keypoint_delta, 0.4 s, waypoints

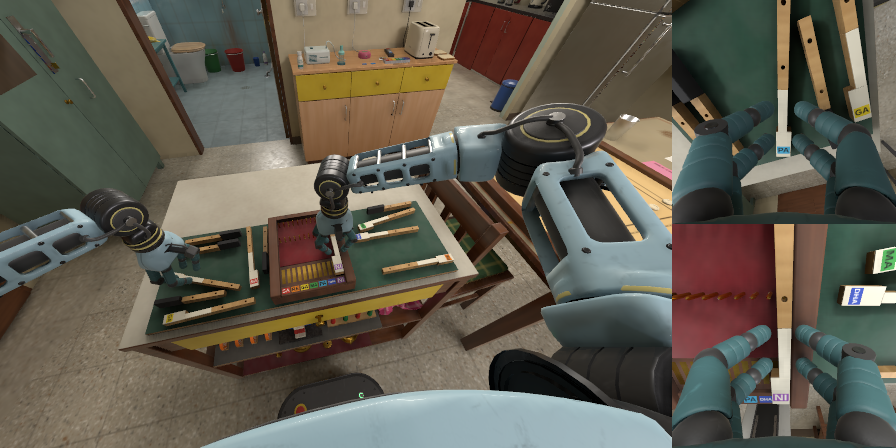R -3 497 335, 0 100 0, 98 0 21, 22, tips 19 -20 131, 19 18 131, -19 20 131, -19 -20 131. L -371 503 255, 0 100 0, -16 0 -99, 18, tips 19 17 131, 19 -17 131, -19 -17 131, -19 17 131. Base. Camera 1376, 0 78 63, 100 0 0

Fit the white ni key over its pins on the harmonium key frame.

R501486507521501505479501496t500511496i500484494m500484494r500517494 L500500500501500505500500496t500500500i500500501m500500501r500500501 B500500500
